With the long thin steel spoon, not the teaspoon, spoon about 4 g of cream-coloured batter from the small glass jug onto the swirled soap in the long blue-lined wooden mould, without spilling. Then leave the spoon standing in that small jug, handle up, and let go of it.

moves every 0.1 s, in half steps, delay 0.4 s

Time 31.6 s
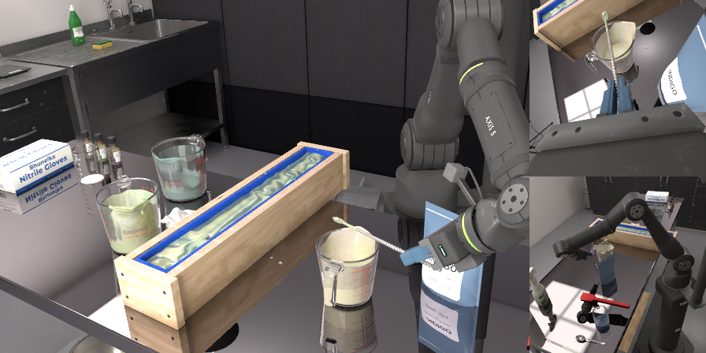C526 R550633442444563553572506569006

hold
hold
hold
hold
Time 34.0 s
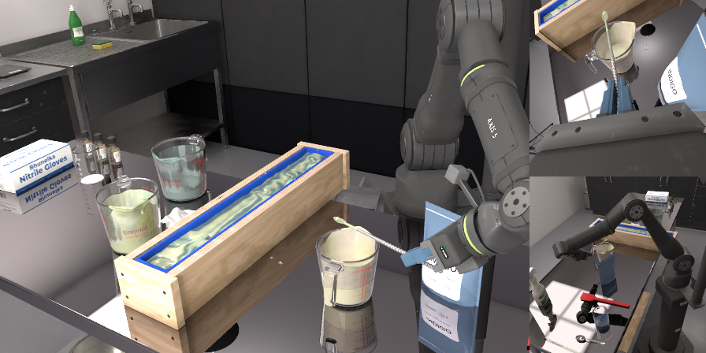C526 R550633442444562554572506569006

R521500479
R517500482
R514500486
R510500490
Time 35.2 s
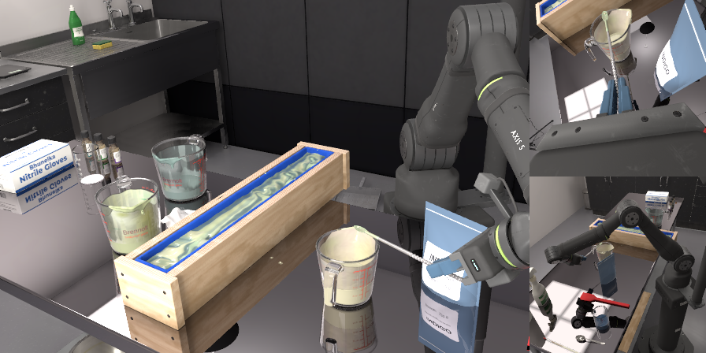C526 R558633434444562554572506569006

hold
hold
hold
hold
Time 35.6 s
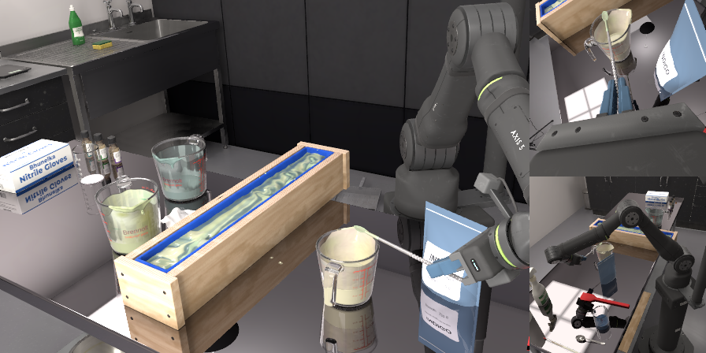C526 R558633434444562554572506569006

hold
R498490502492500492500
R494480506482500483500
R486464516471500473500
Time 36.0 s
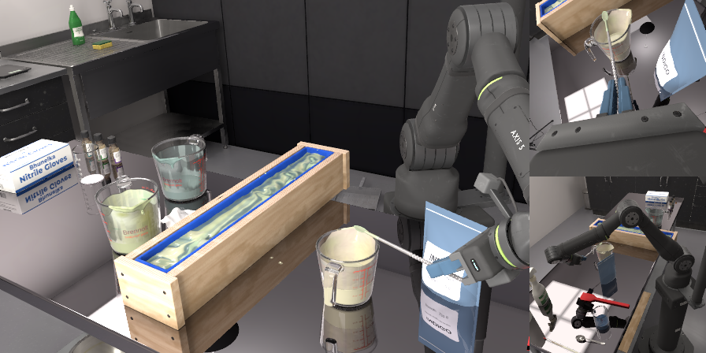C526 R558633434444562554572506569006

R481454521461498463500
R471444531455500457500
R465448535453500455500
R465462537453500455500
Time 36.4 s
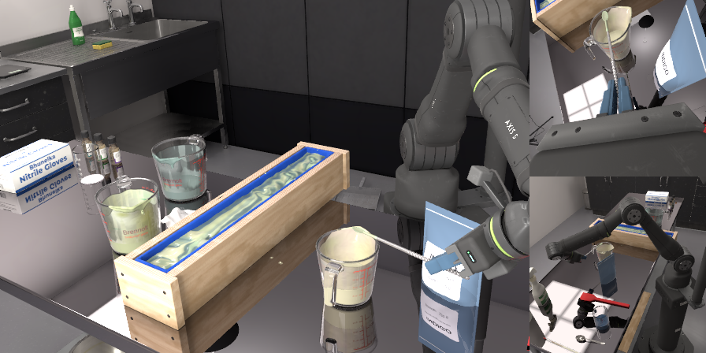C526 R558631434447569550572506569006

R463470541451500455500
R465490537453500455500
R465508537455500457500
R471530529463500465500
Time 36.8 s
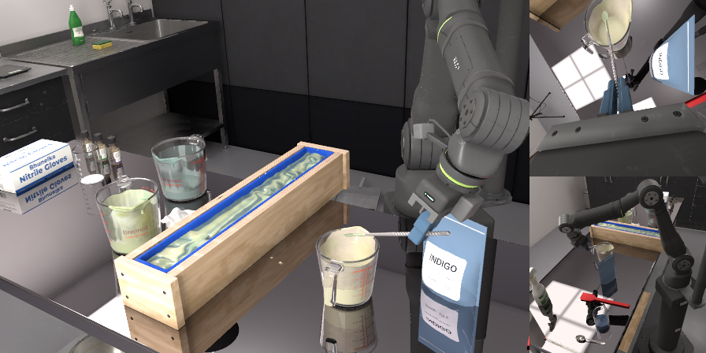C526 R552621440472593524574505567006

R479544521473500475500
R488548512482500483500
R494538508490500492500
R498520502
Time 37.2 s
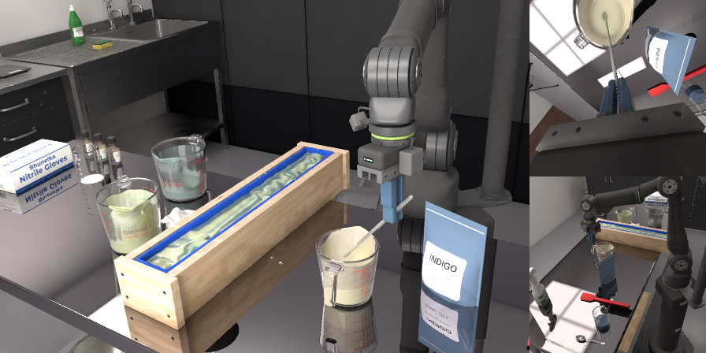C526 R544619448505599490575503566006

R502510500506500504500
R510518490533500529500
R521528479560500556500
R531530467576500572500
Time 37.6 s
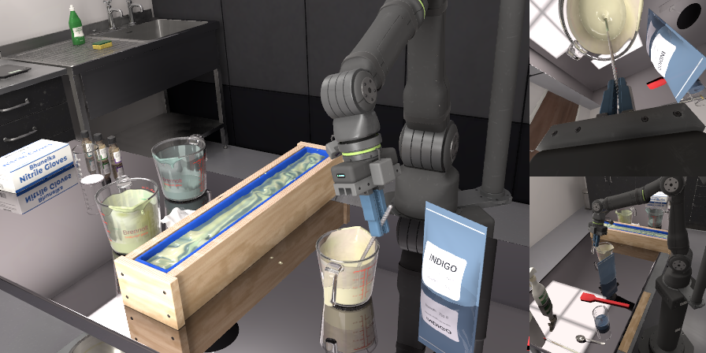C526 R541628452519595475575502566006

R533526463580500578500
R527530469582500580500
R517530480576500576500
R512500486547498547500
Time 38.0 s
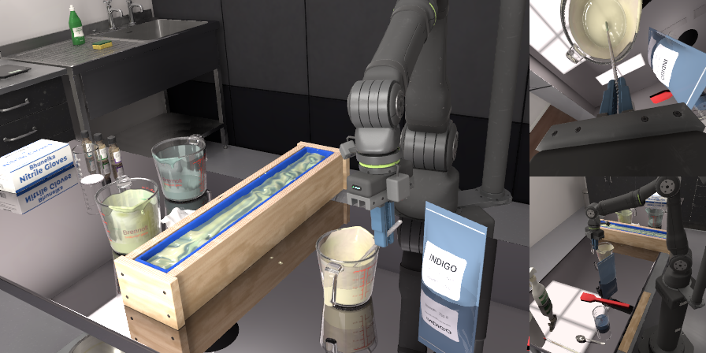C526 R543632450499600497575502567006

R512470488
R506468496
hold
hold
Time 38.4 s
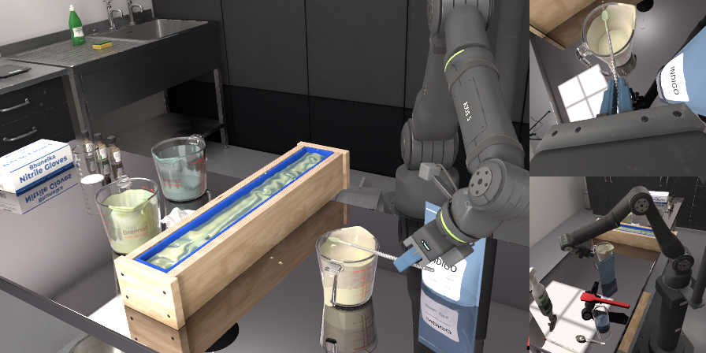C526 R548638444449571549572505569006

R500500500
hold
hold
hold
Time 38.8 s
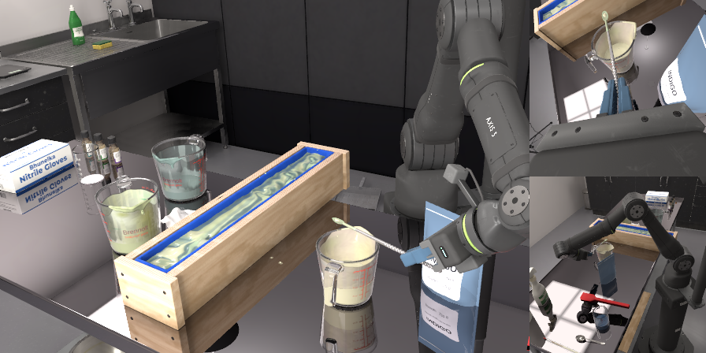C526 R550634442443563553571505570006

hold
hold
R500500498
R502500498
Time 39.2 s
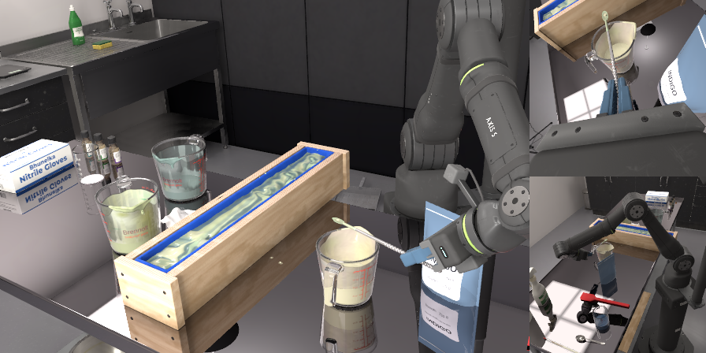C526 R550634442443563553571505570006

R504500496
R506500494
R506502492
R508500492
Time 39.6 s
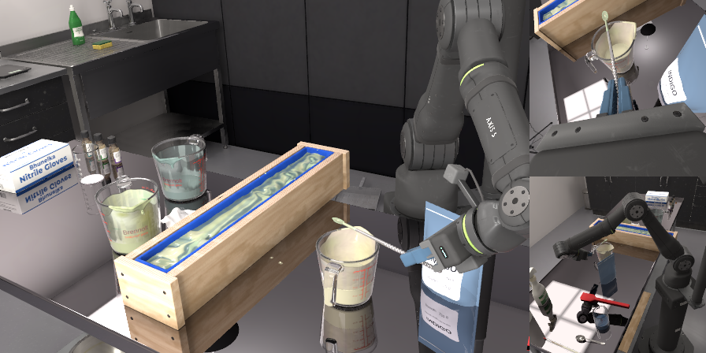C526 R550634442443563553571505570006

R510500488
R512500486
R514500486
R514498484
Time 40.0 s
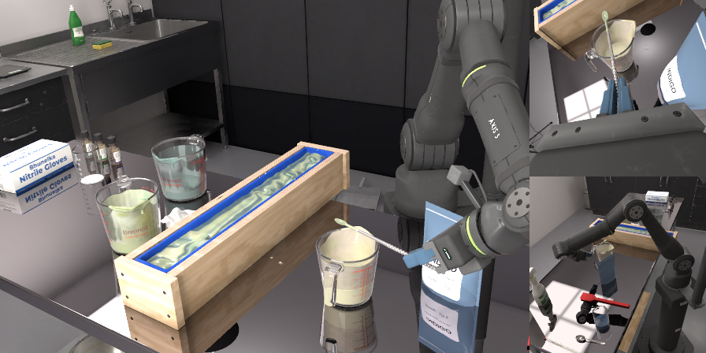C526 R551634441443563554572505570006

R514500484
R512500486
R510500490
R508500490
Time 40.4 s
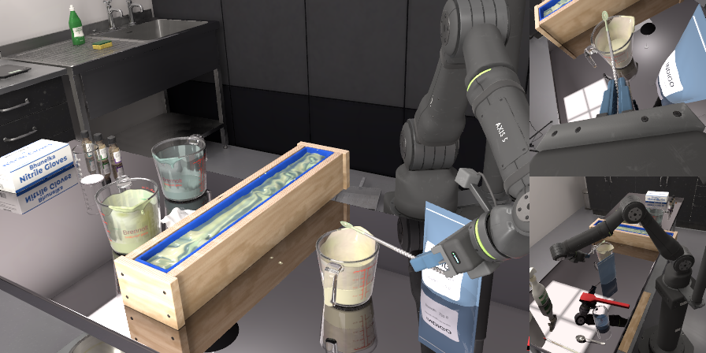C526 R554634439443563553571505570006

R508500492
R506500494
R504500496
hold
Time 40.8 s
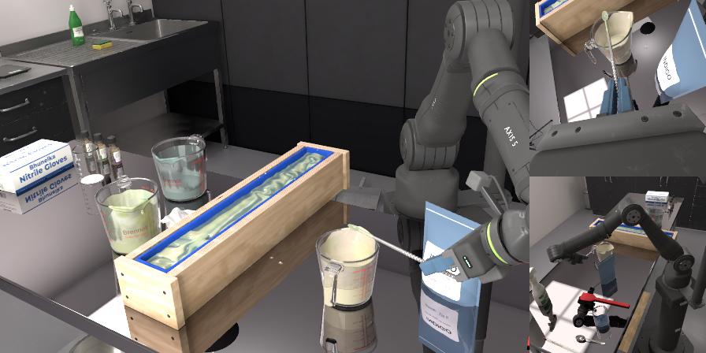C526 R556634436443563554571505570006

R502500498
hold
hold
hold
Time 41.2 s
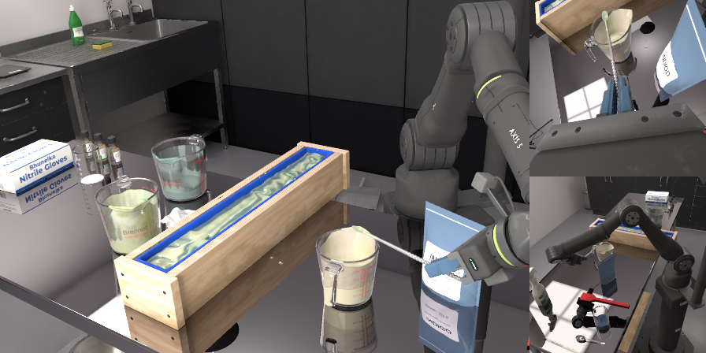C526 R558633434443563554572505570006

hold
hold
hold
hold
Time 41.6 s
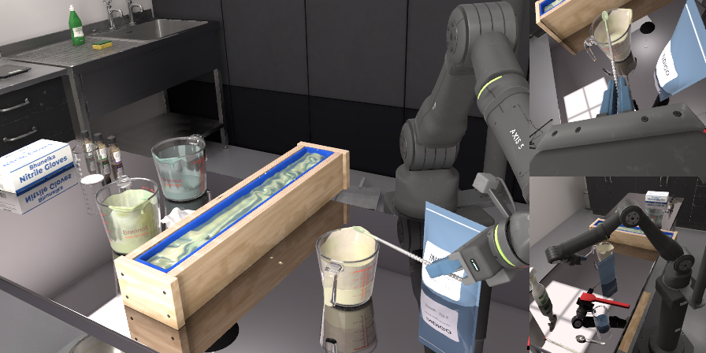C526 R558634434443563554571505570006

R498492502494500494500
R496484506486500486500
R490470512475500477500
R485462518467500469500
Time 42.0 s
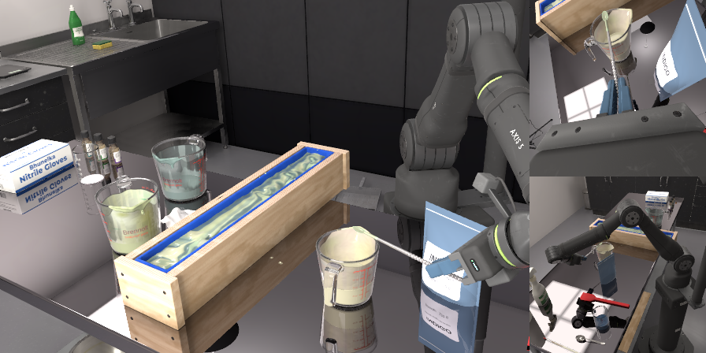C526 R558634434443563553571505570006

R479454525463500463500
R475456527461498461500
R471456533459498461500
R469466537461496461500
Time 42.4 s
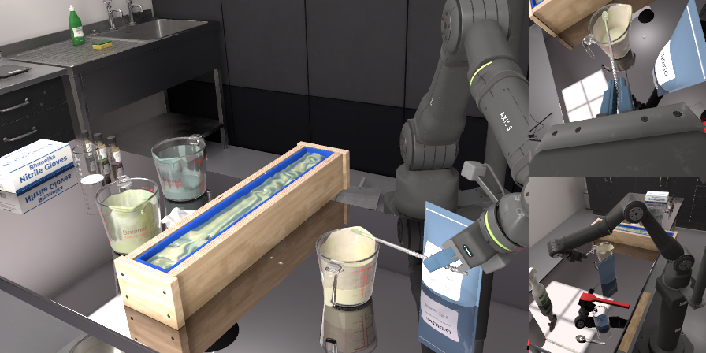C526 R557630435450573547572505569006

R469484543463490461500
R473506543465486463500
R477530539473484469500
R479548535481484477500
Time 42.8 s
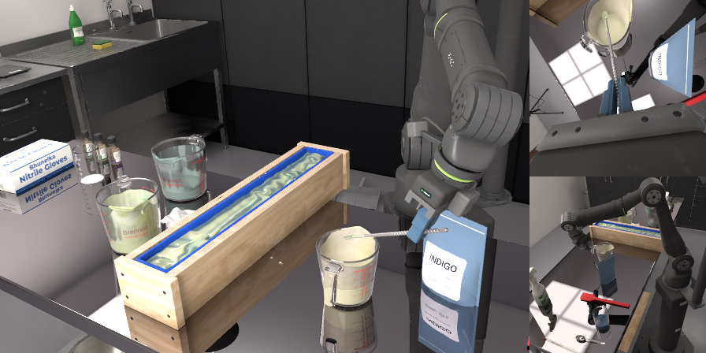C526 R552621441474594522573504569006

R487556524492488490500
R494554514500494500500
R494542506502498504500
R494526504502498504500
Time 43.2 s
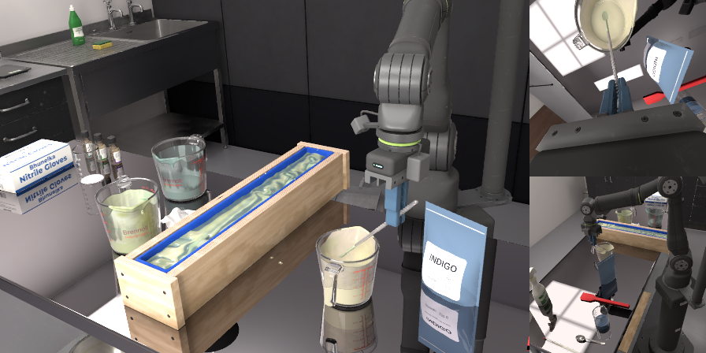C526 R546622450500600496567503574006

R496512502
hold
hold
hold
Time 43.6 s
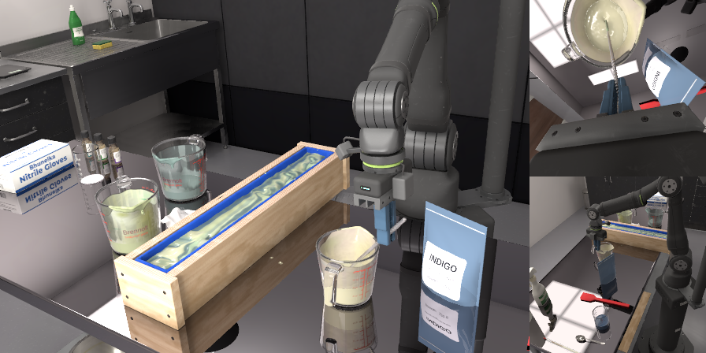C526 R544633454504600493562503578006

hold
R500500500500500500536
hold
hold
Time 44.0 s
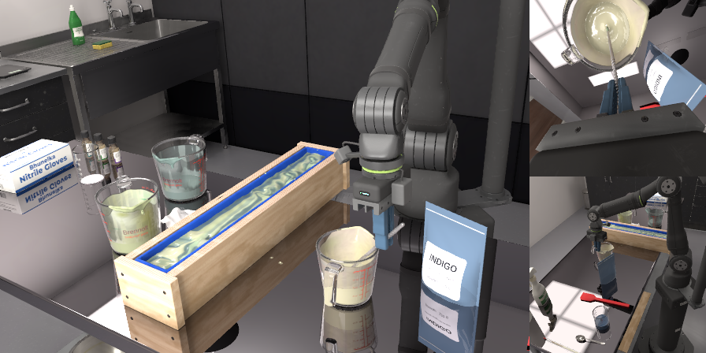C526 R543634454503600493562503578006

hold
hold
hold
hold
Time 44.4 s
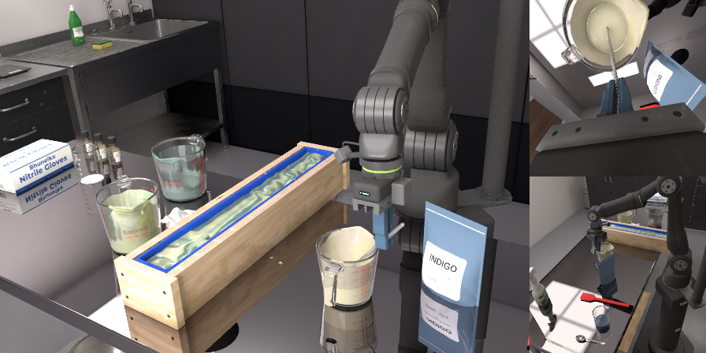C526 R543634454503600493562503578006

hold
R496482504
R490464506500504500500
R482454505500516500500
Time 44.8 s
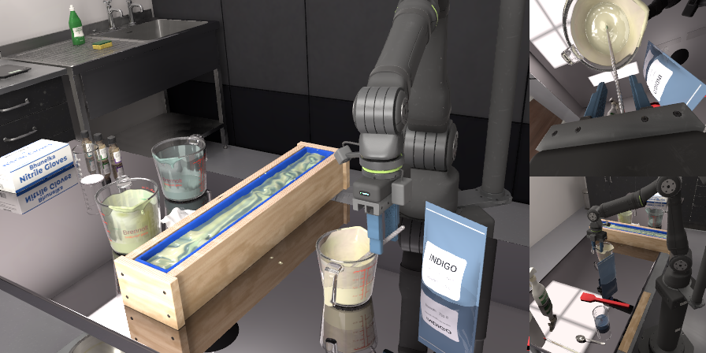C526 R543634454503600493562503578042

R474456501502530500500
R468476495502546498500
R468500489504556498500
R468508489504560500500
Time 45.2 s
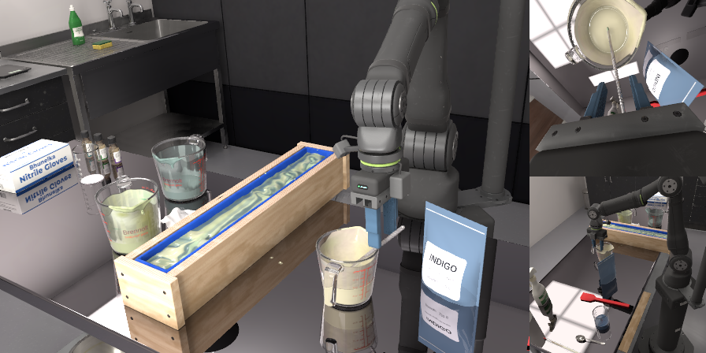C526 R542631455503600493563503578042

R468510489504562500500
R468516487502562500500
R468522487502560500500
R468526487504562498500
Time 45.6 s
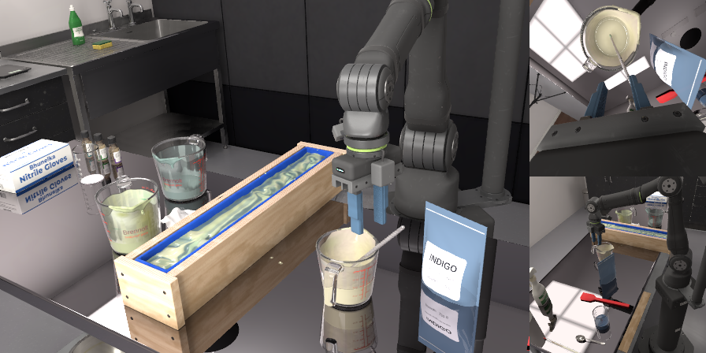C526 R536625454502600494584502554042

R468528487504560498500
R470530489504558500500
R474526491502554500500
R480520491502540500500
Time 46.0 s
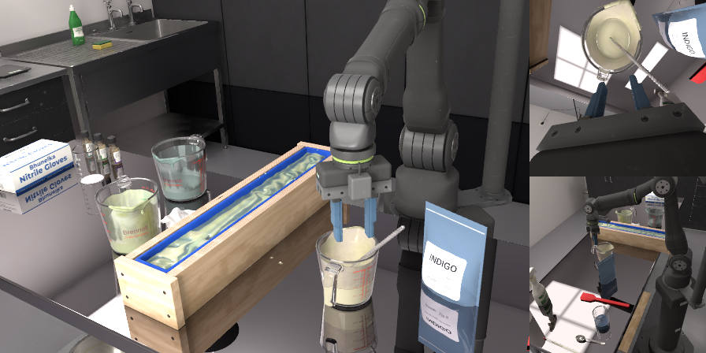C526 R529629451500600496599501511042

R488514496502526500500
R494506498500514500500
hold
hold
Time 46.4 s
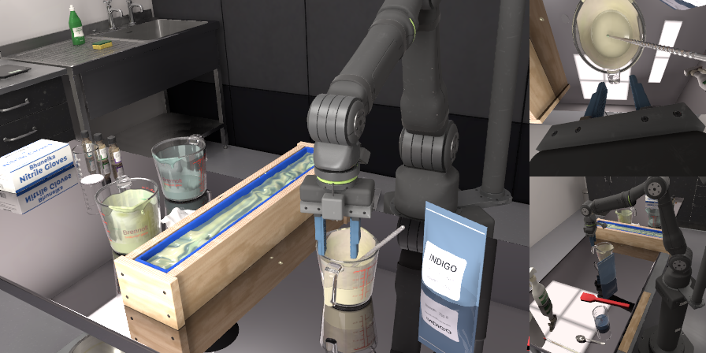C526 R523635449500600499595500468042

hold
R500516500
R500532500
R500546498
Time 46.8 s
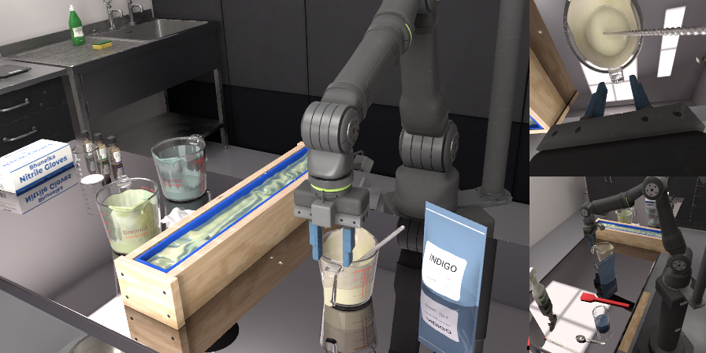C526 R521636448500600500590500456042

R500550500
R500544500
R500530500
R500516500
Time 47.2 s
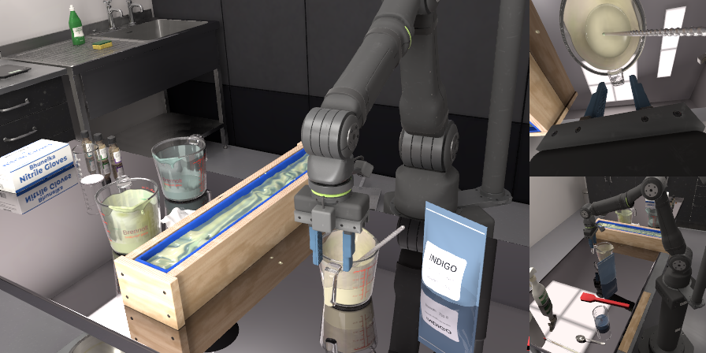C526 R521640448500600500590500456042

hold
hold
R500500500
R500500500500500500460
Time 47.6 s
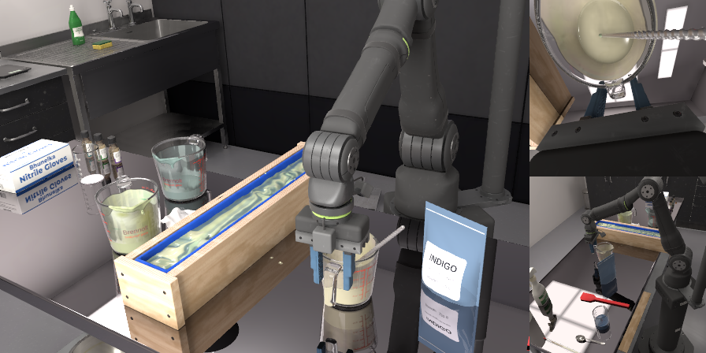C526 R521649448500600500590500456042

R500500500500500500460
R500500500500500500460
hold
R500500500500500500474
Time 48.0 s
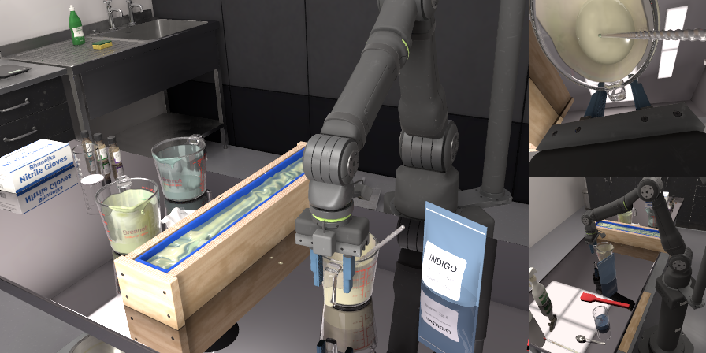C526 R521650448500600500590500456042

hold
hold
hold
R500496500
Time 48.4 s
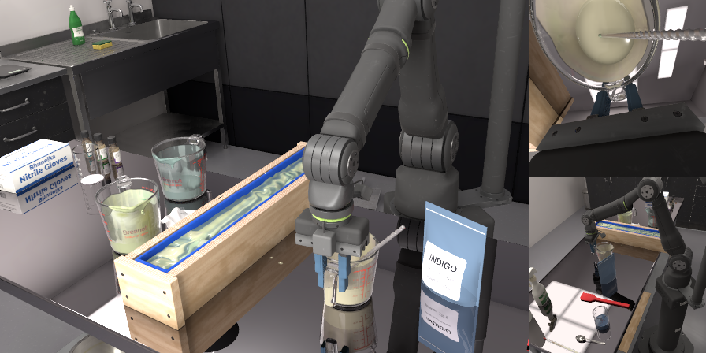C526 R521650448500600500590500456026

R500492500
R500488500
R500486500
hold
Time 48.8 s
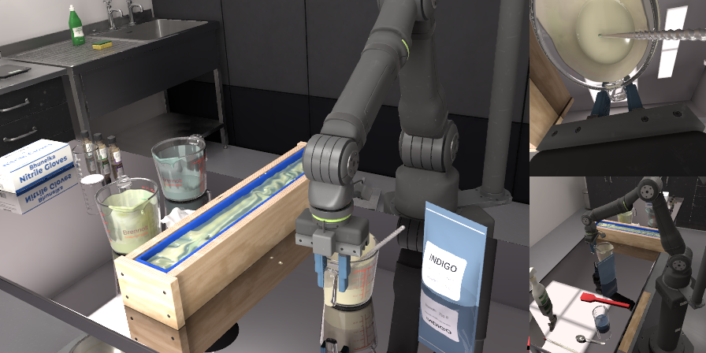C526 R521650448500600500590500456026

R500492500
hold
hold
R500504500
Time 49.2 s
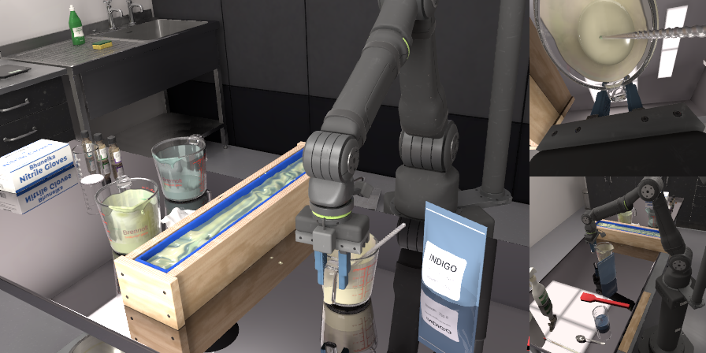C526 R521648448499600500590500456026

R500508500
R500510500
R500508500
R496504502
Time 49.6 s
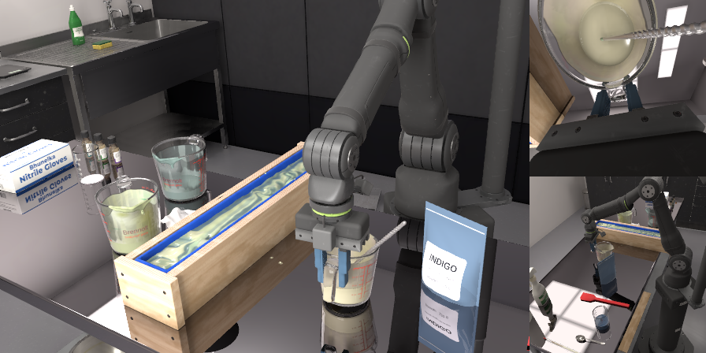C526 R521647448499600500590500456026

R492500504
R484498508
R476498509
R466500513
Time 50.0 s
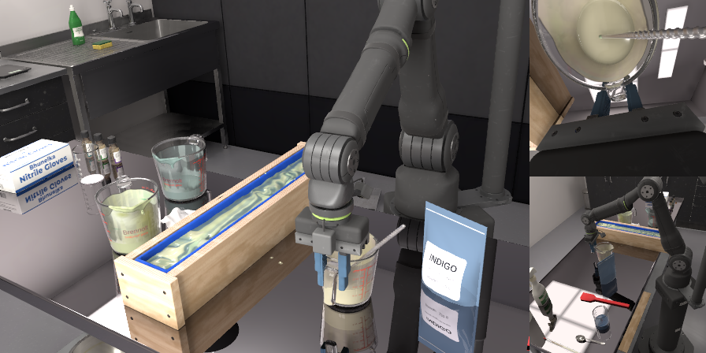C526 R521649448500600500590500456026

R460500517
R455500519
R451498521
R451498521
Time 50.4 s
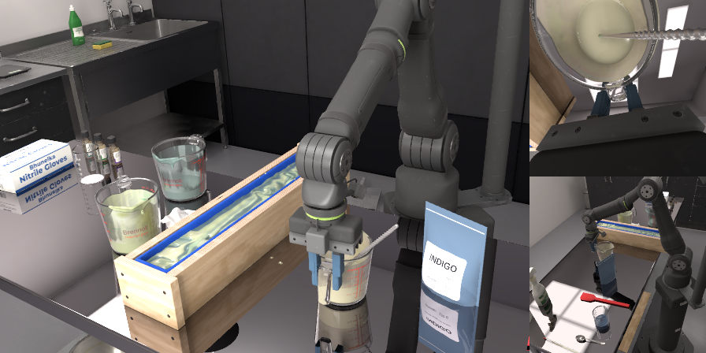C526 R518649449500600500590500456026

R451498521
R451498519
R449498521
R451498521
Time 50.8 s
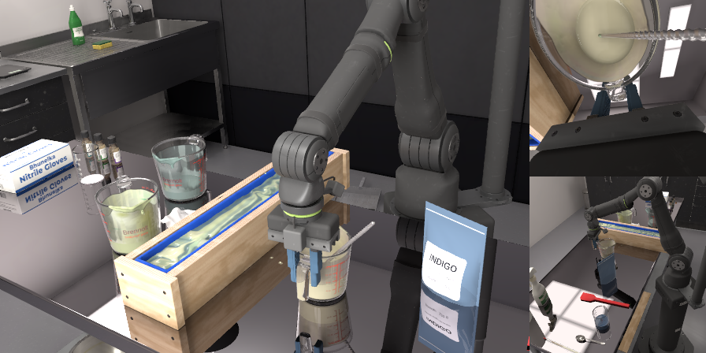C526 R508649453500600500590500456026

R453498521
R460498517
R464498513
R472500511
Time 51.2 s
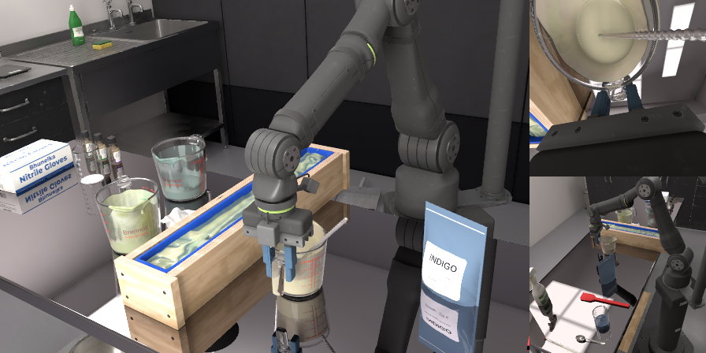C526 R498649457500600500590500456026

R478500509
R486498506
R490498504
R496498502
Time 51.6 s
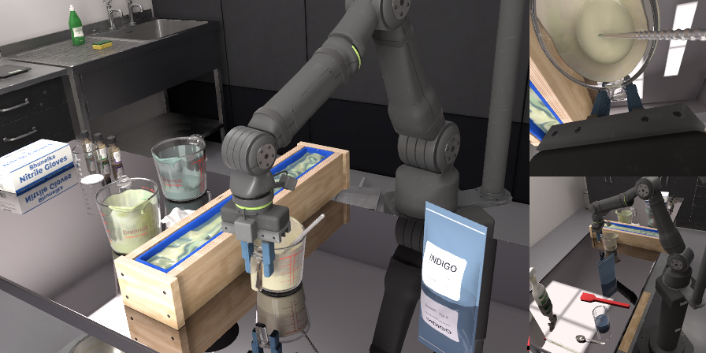C526 R488649461500600500590500456026

R498498502
hold
hold
hold
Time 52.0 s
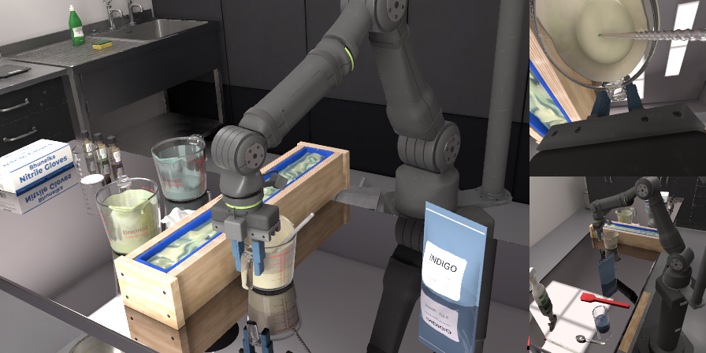C526 R485649463500600500590500456026

hold
hold
hold
hold
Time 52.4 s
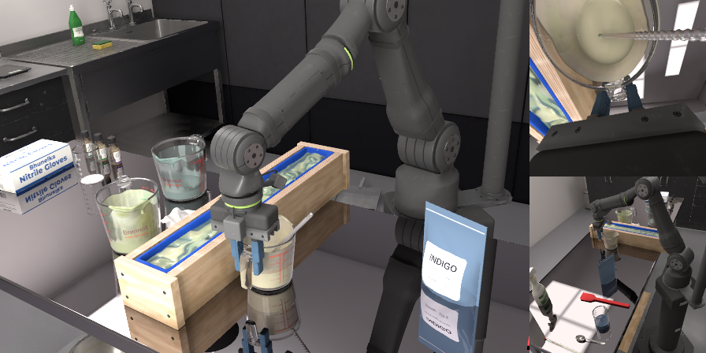C526 R485649463500600499590500456026

R500500500500500500514
hold
hold
hold
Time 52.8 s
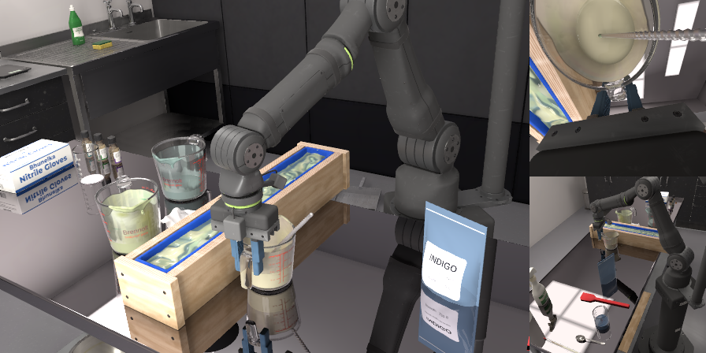C526 R485649463500600499590500456026

hold
hold
hold
hold
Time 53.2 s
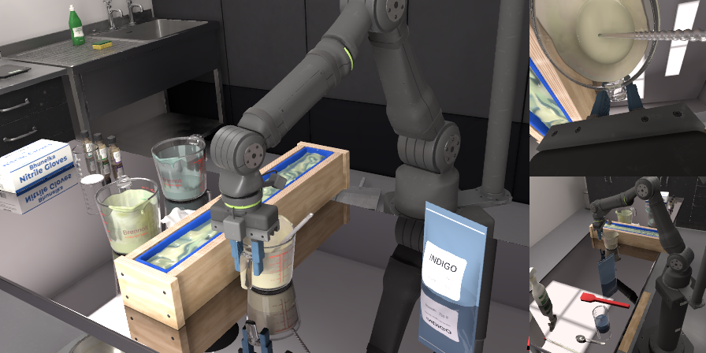C526 R485649463500600499590500456037

hold
R500484500
R502466500500498500500
R504444502500492500500
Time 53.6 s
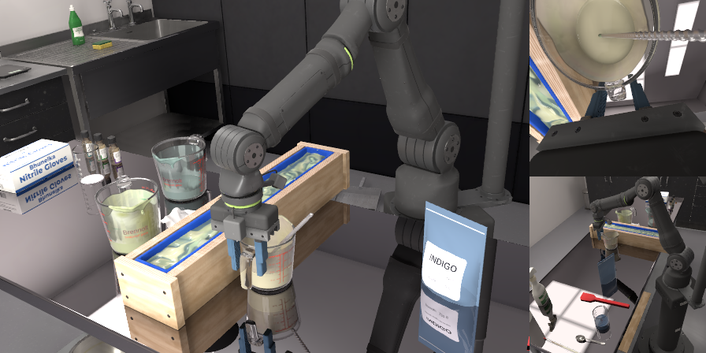C526 R485649463500600499590500456040

R508434502500484500500
R516442506500468500500
R524462509500452500500
R528472511500444500500
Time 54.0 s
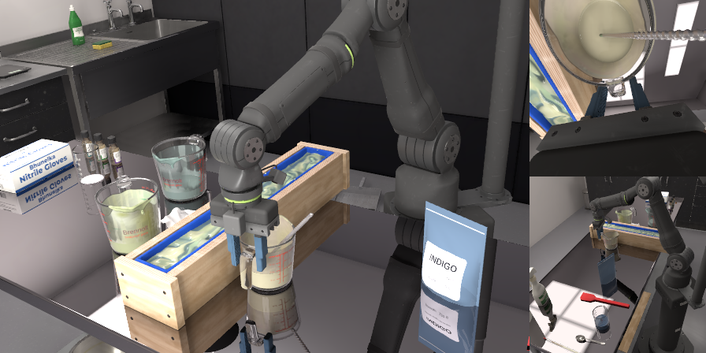C526 R485644463500600499590500457040

R530474511498442500500
R528474511498442500500
R528478511500444498500
R528484513500444498500
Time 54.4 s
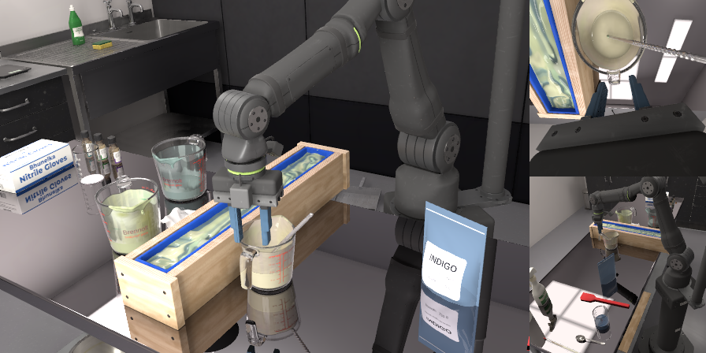C526 R488634464500600499598500478040

R528486513500442500500
R528490511498444500500
R528492511498444500500
R526494511500446500500
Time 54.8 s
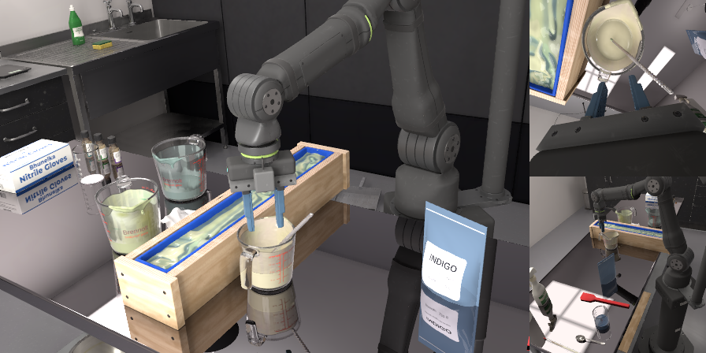C526 R494629466501600498598500521040

R524494509500452500500
R518496509500464500500
R512498504500478500500
R506498502500488498500
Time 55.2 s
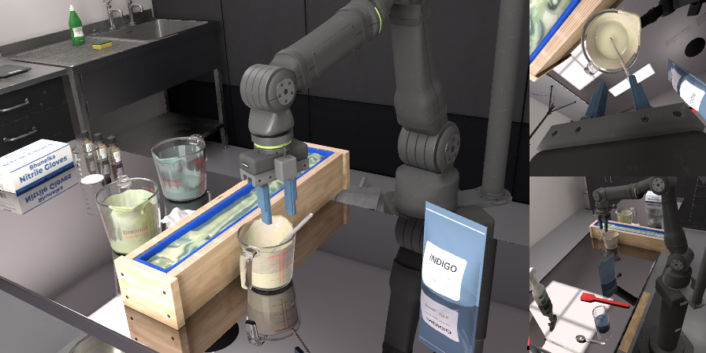C526 R501626469501600498577500564040

hold
R500500500500500500500
hold
hold
